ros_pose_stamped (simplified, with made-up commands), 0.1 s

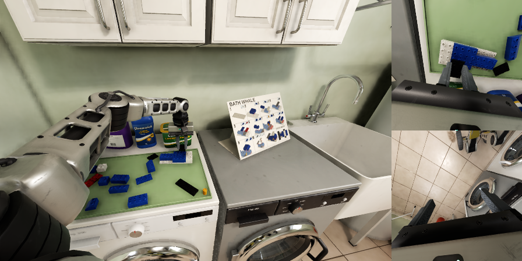R 279 -292 1087, 0 0 -100, 0 100 0, 110. L 541 446 929, -1 0 -100, -62 79 0, 24. Base. Head 36 29. Camera 114 53 1331, 71 52 -48, 59 -81 0
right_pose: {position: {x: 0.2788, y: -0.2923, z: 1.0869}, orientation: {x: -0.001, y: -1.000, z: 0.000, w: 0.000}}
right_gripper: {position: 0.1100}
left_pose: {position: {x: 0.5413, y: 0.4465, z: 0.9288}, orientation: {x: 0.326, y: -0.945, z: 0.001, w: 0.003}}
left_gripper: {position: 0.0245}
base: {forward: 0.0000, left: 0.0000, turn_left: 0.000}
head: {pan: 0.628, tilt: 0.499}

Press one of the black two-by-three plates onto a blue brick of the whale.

right_pose: {position: {x: 0.2785, y: -0.2921, z: 1.0874}, orientation: {x: -0.001, y: -1.000, z: 0.000, w: 0.000}}
left_pose: {position: {x: 0.5435, y: 0.4468, z: 0.9158}, orientation: {x: 0.322, y: -0.947, z: 0.001, w: 0.001}}
left_gripper: {position: 0.0004}
head: {pan: 0.627, tilt: 0.499}
